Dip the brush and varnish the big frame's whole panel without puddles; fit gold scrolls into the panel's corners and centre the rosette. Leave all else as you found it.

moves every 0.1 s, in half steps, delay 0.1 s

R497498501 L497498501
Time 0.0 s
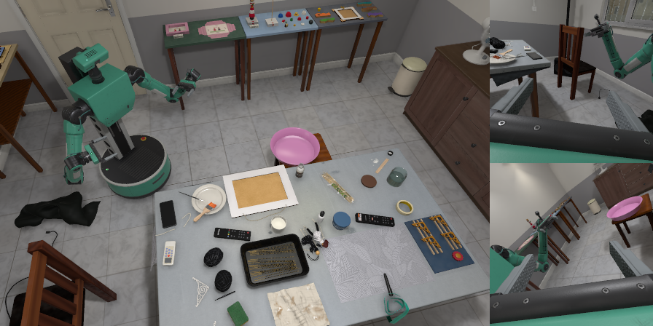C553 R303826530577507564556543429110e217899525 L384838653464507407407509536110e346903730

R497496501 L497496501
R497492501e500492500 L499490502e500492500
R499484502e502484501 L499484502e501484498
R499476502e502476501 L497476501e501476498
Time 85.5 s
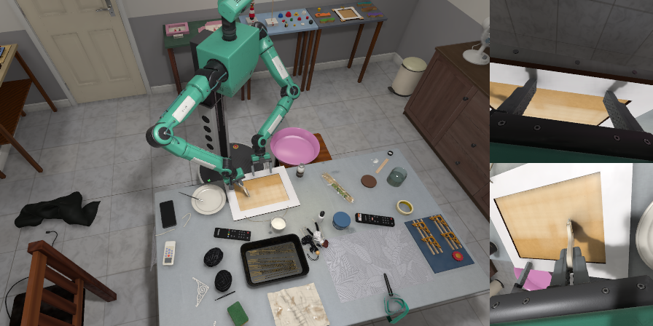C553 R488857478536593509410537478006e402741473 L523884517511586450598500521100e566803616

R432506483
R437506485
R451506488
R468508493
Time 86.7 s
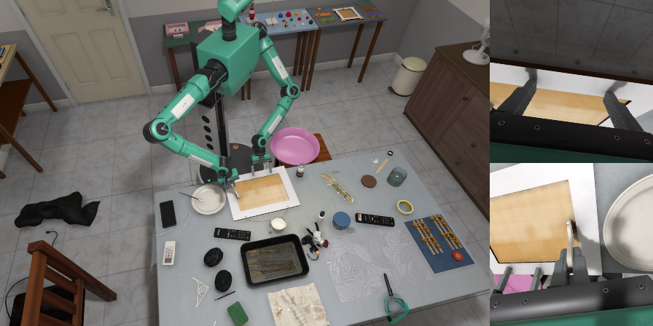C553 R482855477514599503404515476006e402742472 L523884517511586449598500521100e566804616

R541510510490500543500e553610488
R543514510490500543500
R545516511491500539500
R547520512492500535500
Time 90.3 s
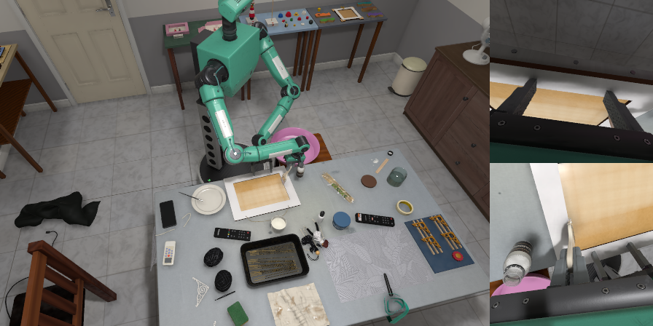C553 R558855505486599496404485476006e475797484 L524884518511586450598500521100e566803616

R456508493510500457500
R456512493512500460500
R456514493511500462500
R455518495510500463500
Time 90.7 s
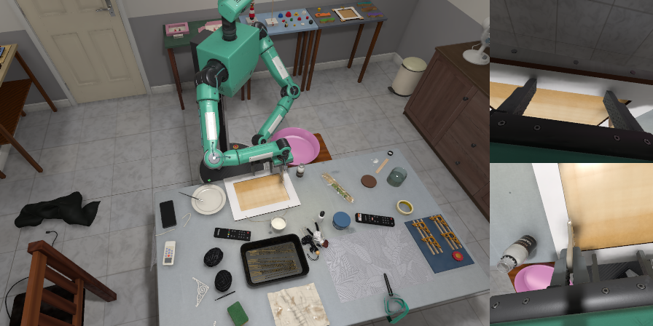C553 R549855503516599504404517476006e450795479 L524884518511586450598500521100e566803616

R453520495509500467500
R449516493506500481500
R444512491
R435508486
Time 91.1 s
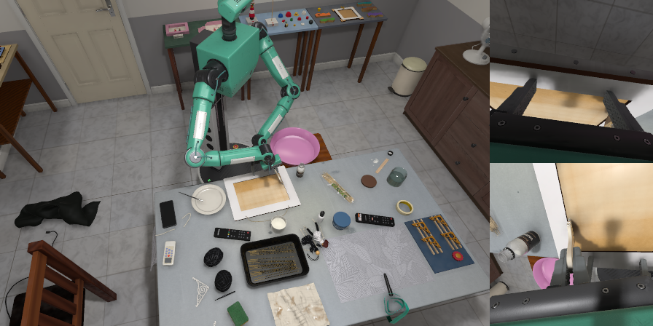C553 R540857501535593509409536478006e431789477 L524884518511586450598500521100e566803616

R429508484
R425508483
R427508484497500508500
R427508484
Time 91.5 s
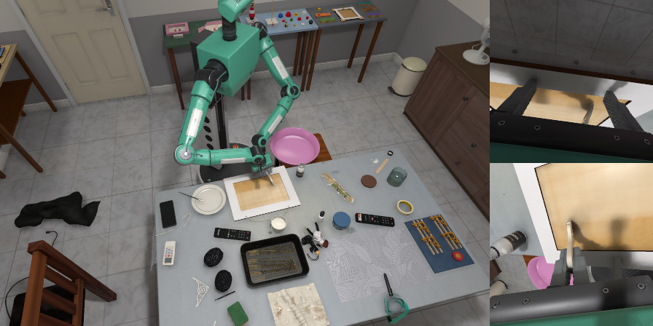C553 R526857498535593509409536478006e420780475 L524884518511586450598500521100e566803616

R425508483
R425508483
R427506484
R427506484
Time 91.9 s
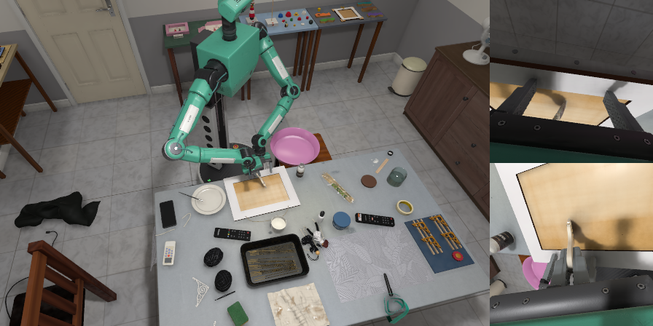C553 R513857494535593509409536478006e410768474 L524884518511586450598500521100e566803616

R428508482
R428508482
R427506484
R425506483
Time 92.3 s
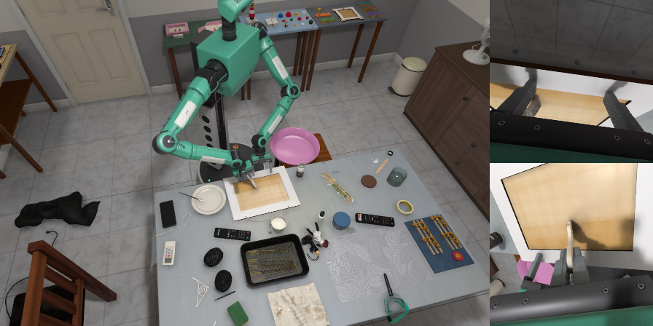C553 R499857491536593509410537478006e404754473 L524884517511586450598500521100e566803616

R425506483
R427506484
R427506484
R427506484
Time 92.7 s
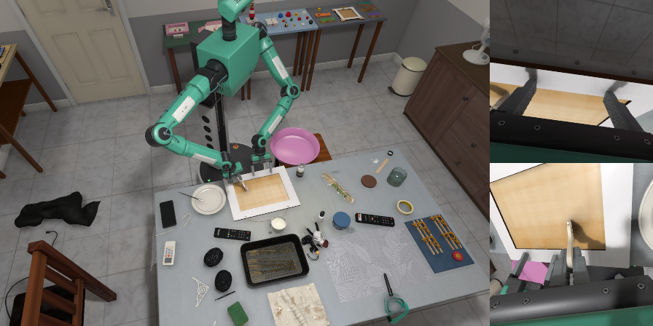C553 R486857488535593508410536478006e402741473 L524884517511586450598500521100e566803616

R427506484
R437506485
R451506488499500510500
R468506493
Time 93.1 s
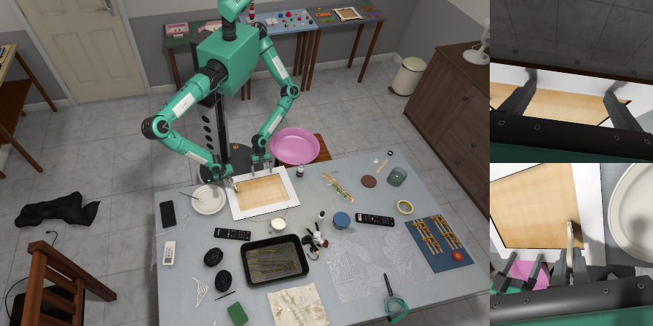C553 R475857485535593509410536477006e401731473 L524884517511586450598500521100e566803616

R482506496
hold
hold
R496492501
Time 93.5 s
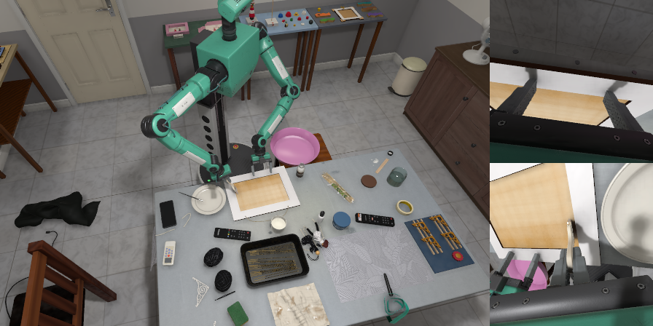C553 R473857485535593509410536477006e401730473 L524884517511586450598500521100e566803616

R502474501
R519442494498498506500
R530416487496496505500
R536402481494494506500
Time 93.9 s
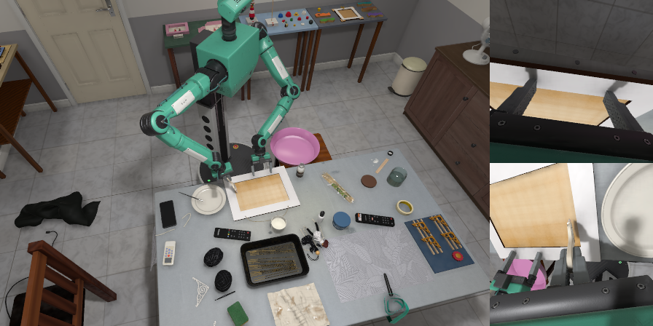C553 R476847483530595507408531476006e402722474 L524884517511586450598500521100e566803616

R540406476494494506500
R551426462494494506500
R564452448492494506500
R577478435492494506500
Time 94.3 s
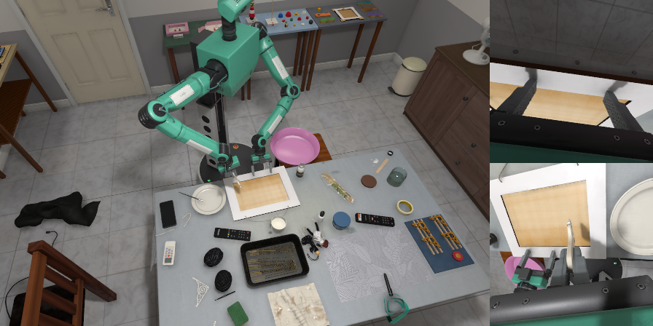C553 R486831476525597503408525470006e402718474 L524884517511586450598500521100e566803616

R586496428492494506500
R589502425492494506500
R589504425490496505500e530674493
R589504425490496505500
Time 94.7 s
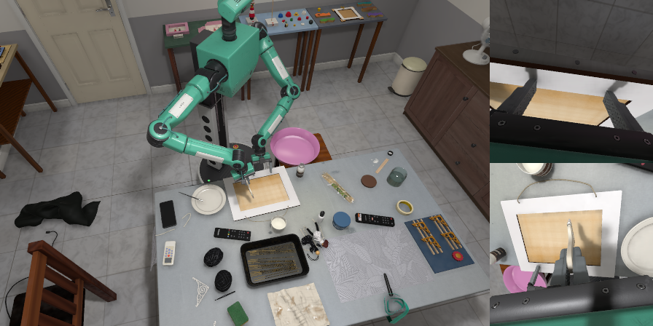C553 R504830460521598500408519466006e405749472 L524884517511586450598500521100e566803616

R589502425490494505500
R589504425489494507500
R589504425489494507500
R589504425489494507500
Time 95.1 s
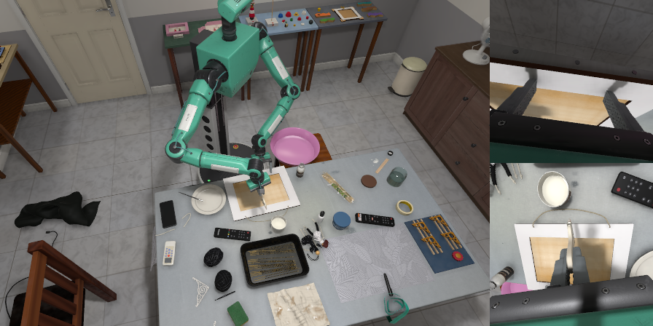C553 R522831445516599495409513461006e423774471 L524884517511586450598500521100e566803616

R586502428490494505500
R568502443492496506500
R545502460492498504500
R520500479
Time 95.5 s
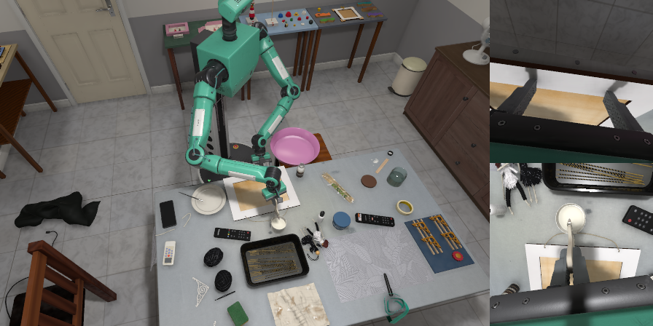C553 R537831433513599491410508457006e442780470 L524884517511586450598500521100e566803616

R506500494
hold
R500500500
hold
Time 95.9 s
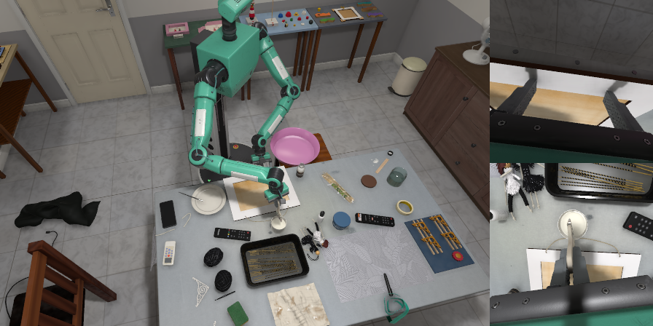C553 R537831432513599490410508457006e443780470 L524884517511586450598500521100e566803616

hold
R500510500
R502522501
R503540499
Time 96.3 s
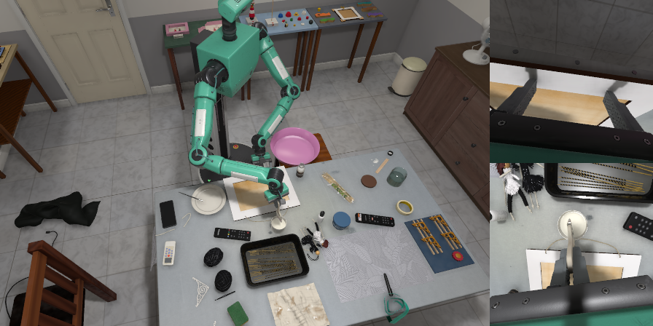C553 R537833432513599490410507457006e443781471 L524884517511586450598500521100e566803616

R503552499
R503560499
R503558499
R502546501
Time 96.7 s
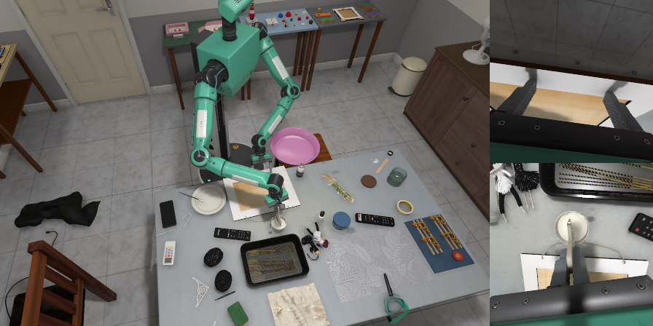C553 R538845431513599490410508457006e445785473 L524884517511586450598500521100e566803616

R502528501
hold
R500494500
R499470502
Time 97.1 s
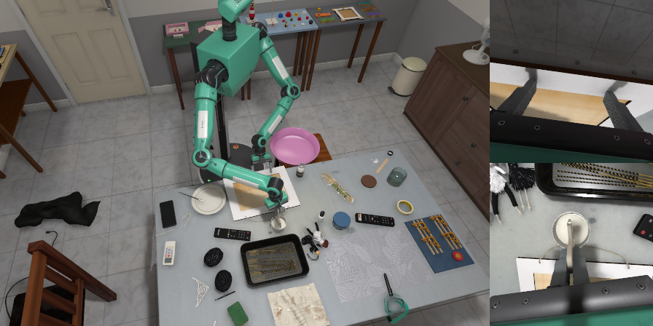C553 R538848431513599490410507457006e446786473 L524884517511586450598500521100e566803616

R499448502
R499438502
R500440500
R500458500
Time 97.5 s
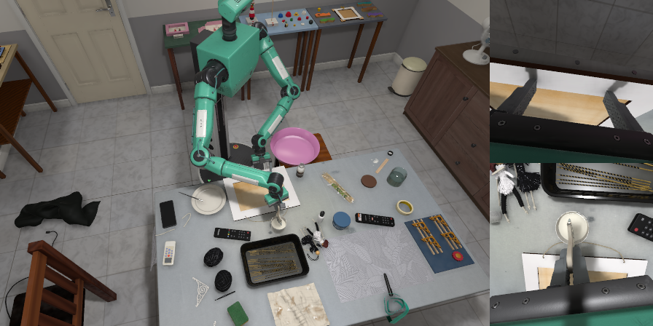C553 R538837431513599490410508457006e444782471 L524884517511586450598500521100e566803616

R499478502
R499492502
R500496500
hold
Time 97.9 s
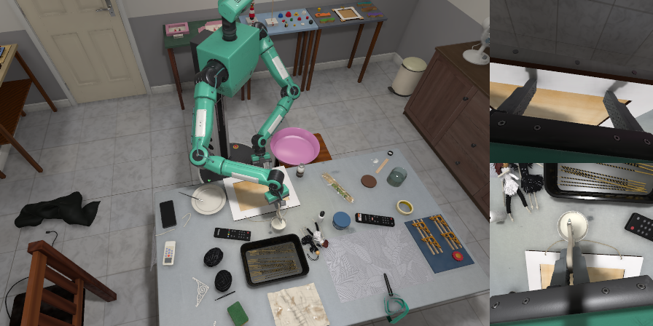C553 R538834431513599490410508457006e444781471 L524884517511586450598500521100e566803616

hold
hold
hold
hold
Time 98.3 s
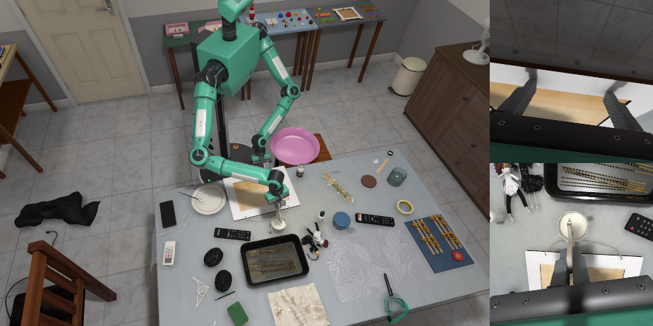C553 R538834431513599490410508457006e444781471 L524884517511586450598500521100e566803616

hold
hold
hold
R500498500
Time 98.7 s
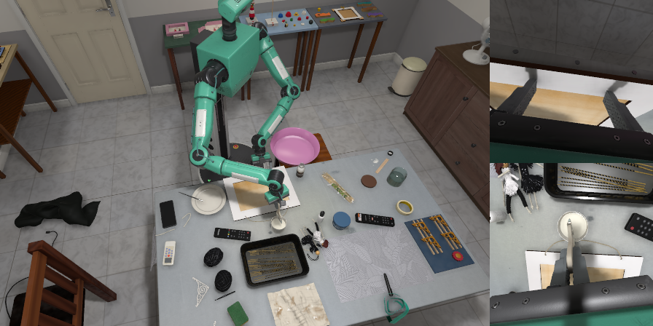C553 R538834431513599490410508457006e444781471 L524884517511586450598500521100e566803616

hold
hold
R501498503
R501496503
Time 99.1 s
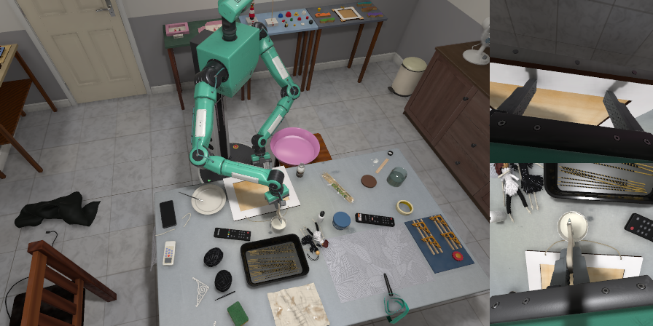C553 R538834431513599490410508457006e444781471 L524884517511586450598500521100e566803616

hold
R500498500
R500498500
hold
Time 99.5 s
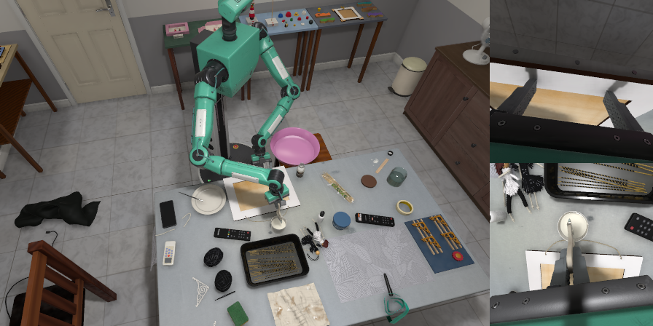C553 R538834431513599490410508457006e444781471 L524884517511586450598500521100e566803616

hold
R499498502
hold
R500498500
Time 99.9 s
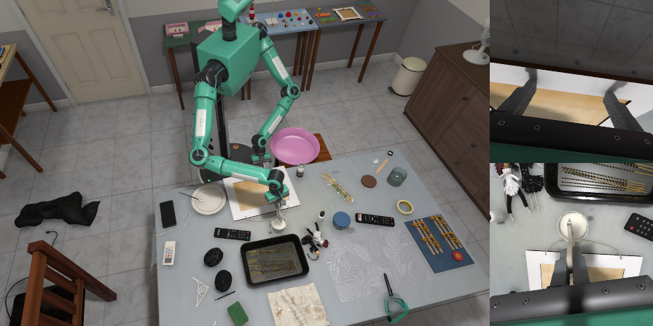C553 R538833431513599490410508457006e444781471 L524884517511586450598500521100e566803616

hold
hold
R499498502
hold
